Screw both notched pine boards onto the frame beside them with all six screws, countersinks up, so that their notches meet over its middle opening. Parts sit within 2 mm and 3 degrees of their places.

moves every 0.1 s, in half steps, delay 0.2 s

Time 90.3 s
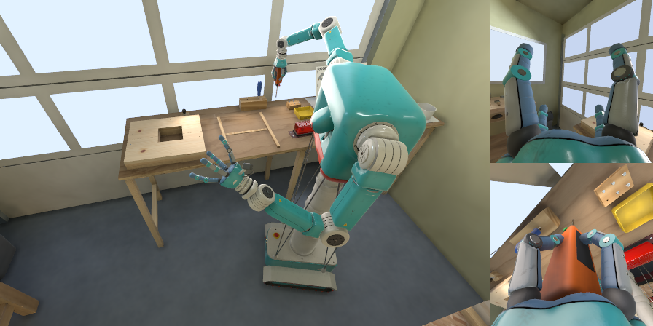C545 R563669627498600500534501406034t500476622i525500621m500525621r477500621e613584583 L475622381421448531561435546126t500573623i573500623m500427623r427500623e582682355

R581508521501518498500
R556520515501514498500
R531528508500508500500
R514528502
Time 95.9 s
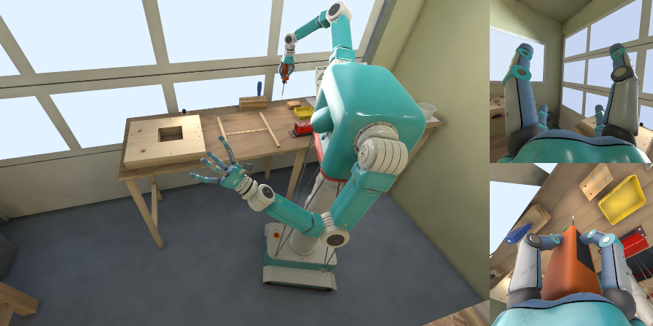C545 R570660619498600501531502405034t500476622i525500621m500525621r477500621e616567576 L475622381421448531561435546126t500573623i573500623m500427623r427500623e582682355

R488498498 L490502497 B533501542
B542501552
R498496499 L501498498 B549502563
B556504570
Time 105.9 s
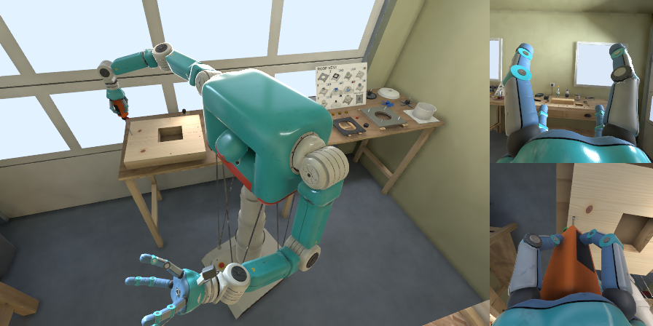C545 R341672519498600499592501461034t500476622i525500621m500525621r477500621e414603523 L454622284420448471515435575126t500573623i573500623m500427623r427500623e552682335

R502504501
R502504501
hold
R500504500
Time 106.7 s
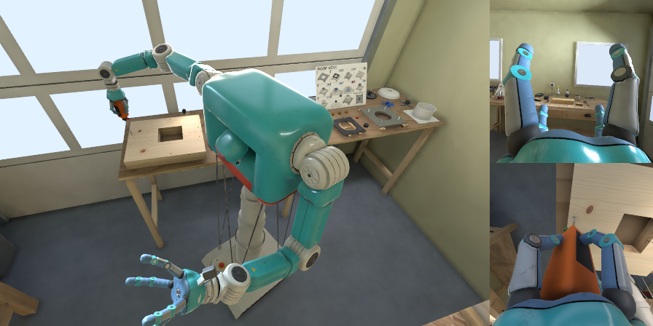C545 R341673519498600499592501461034t500476622i525500621m500525621r477500621e413604523 L454622284420448470515435575126t500573623i573500623m500427623r427500623e551682336

R503514503
R503520503
R503526503
R503530503
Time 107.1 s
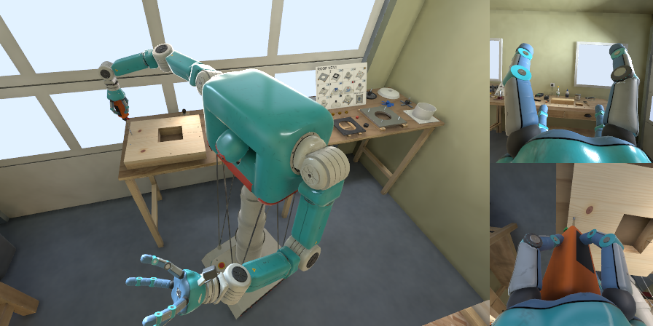C545 R342673519498600499592502461034t500477621i525500621m500525621r477500621e413604523 L455622284420448470515435574126t500573623i573500623m500427623r427500623e551682336

R505532504
R505536504
R503536503
hold
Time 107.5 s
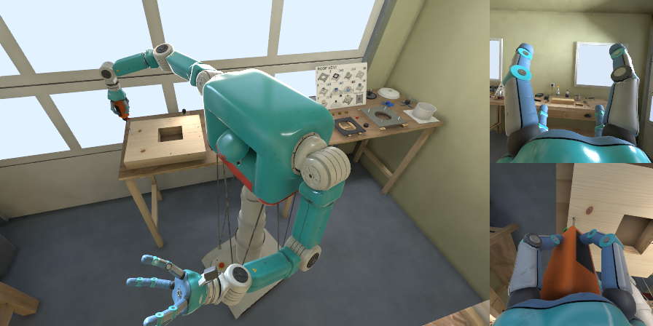C545 R342673519497600499592503461034t500476621i525500621m500525621r477500621e414604524 L455622283420448470515435574126t500573623i573500623m500427623r427500623e551682336

R501538503
hold
R503538503
R503538503
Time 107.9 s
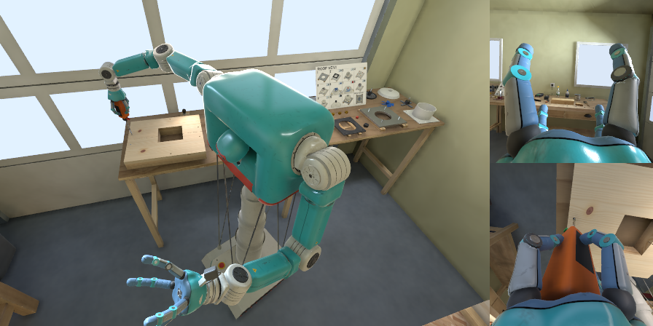C545 R342674519497600499592503461034t500476621i525500621m500524621r477500621e414604524 L455622283420448470515435574126t500573623i573500623m500427623r427500623e551682336

R503538503
R504538501
R503540503
hold
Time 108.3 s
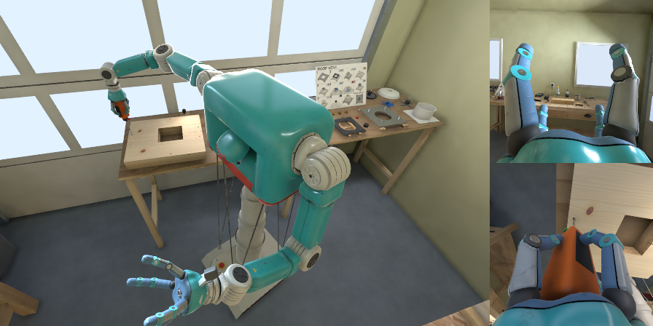C545 R342674519497600499592503461034t500476621i525500621m500524621r477500621e414604523 L455622283420448470515435574126t500573623i573500623m500427623r427500623e551682336

hold
hold
R504538501
R504540501
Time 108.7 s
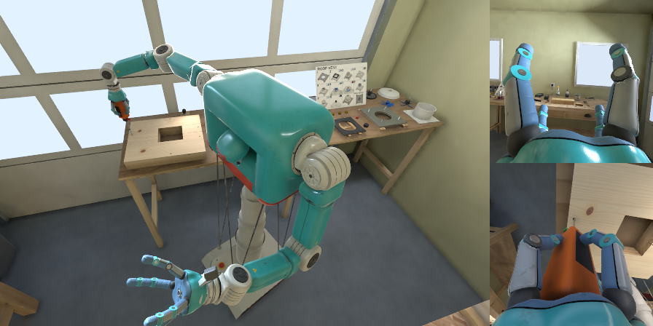C545 R342674520497600499592503461034t500476621i525500621m500524621r477500621e414604523 L455622283420448470515435574126t500573623i573500623m500427623r427500623e551682336

hold
hold
R503540503
hold
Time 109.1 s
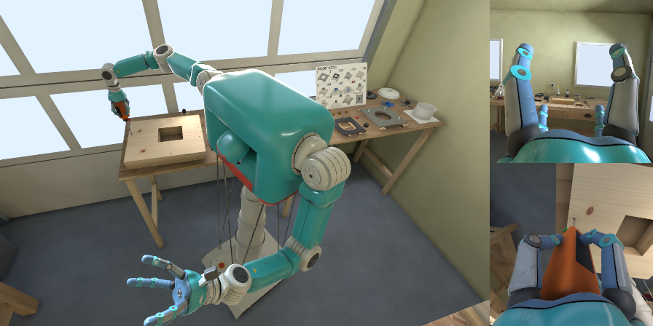C545 R342675519497600499592503461034t500476621i525500621m500525621r477500621e414605523 L455622283420448470515435574126t500573623i573500623m500427623r427500623e551682336

R503540503
hold
hold
R503540503
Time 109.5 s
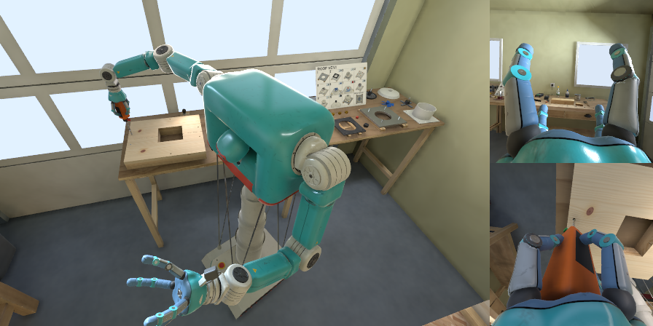C545 R342675519497600499592503461034t500476621i525500621m500525621r477500621e414605523 L455622283420448470515435574126t500573623i573500623m500427623r427500623e551682336

hold
R503540503
hold
R503540503
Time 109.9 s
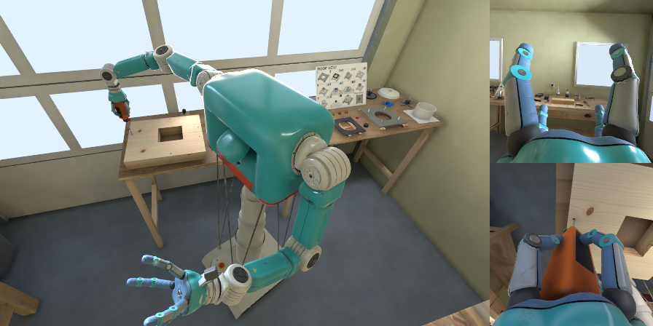C545 R342676519497600499592503461034t500476621i525500621m500525621r477500621e414605523 L455622283420448470515435574126t500573623i573500623m500427623r427500623e551682336

hold
R504540501
hold
R503540503
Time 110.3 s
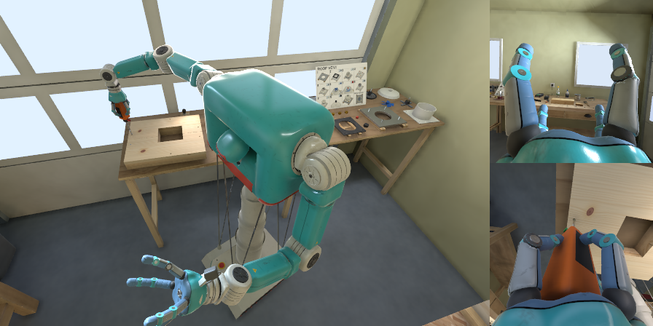C545 R342676520497600499592503462034t500476621i525500621m500525621r477500621e413605523 L455622283420448470515435574126t500573623i573500623m500427623r427500623e551682336

R503540503
R503540503
hold
R503540503
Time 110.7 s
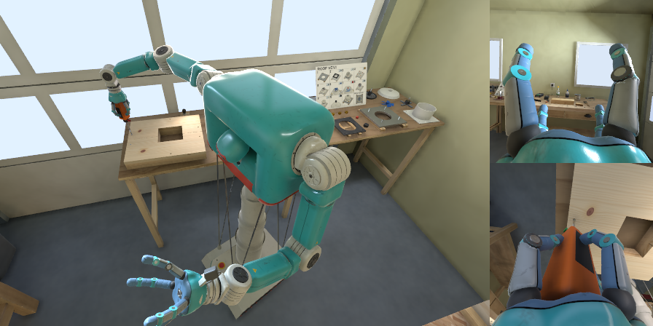C545 R342676519497600499592503462034t500476621i525500621m500525621r477500621e413605523 L455622283420448470515435574126t500573623i573500623m500427623r427500623e551682336

hold
R503540503
hold
R504540501
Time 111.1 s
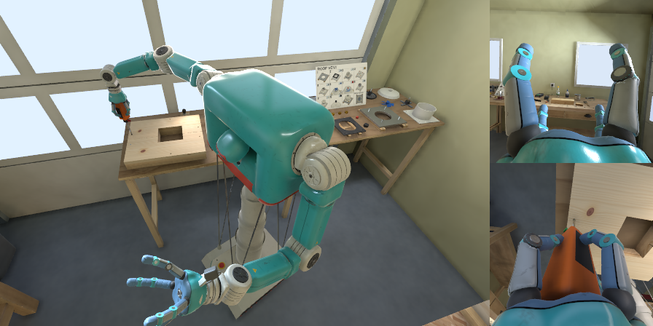C545 R342677519497600499592503462034t500476621i525500621m500525621r477500621e413606523 L455622283420448470515435574126t500573623i573500623m500427623r427500623e551682336

hold
R503540503
hold
R503540503
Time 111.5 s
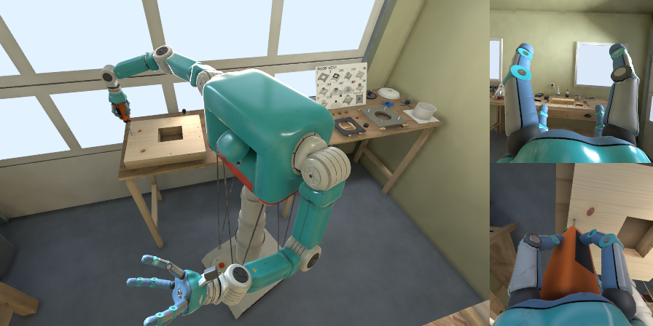C545 R342677519497600499592503462034t500476621i525500621m500525621r477500621e413606523 L455622283420448470515435574126t500573623i573500623m500427623r427500623e551682336

hold
hold
hold
hold
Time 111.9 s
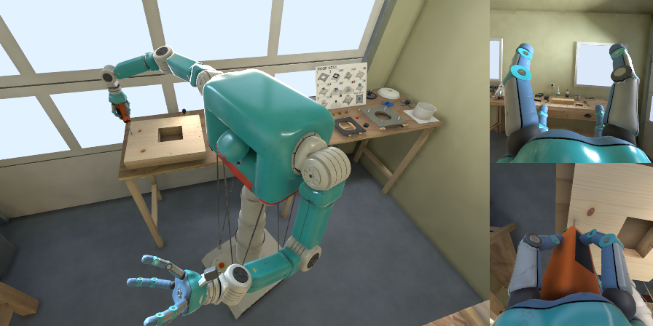C545 R342677519497600499592503462034t500476621i525500621m500525621r477500621e413606523 L455622283420448470515435574126t500573623i573500623m500427623r427500623e551682336

R503538503
R503540503
hold
hold
